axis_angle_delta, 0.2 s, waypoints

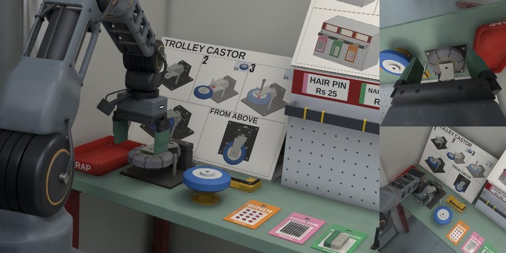R 532 152 919, 1 0 -100, -2 100 0, 94. Camera -505 -614 1342, 81 51 -28, 54 -84 6

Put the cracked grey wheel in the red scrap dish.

position: -0.1 0.2 0.0; rotation: -0.55 0.70 0.46 0.5
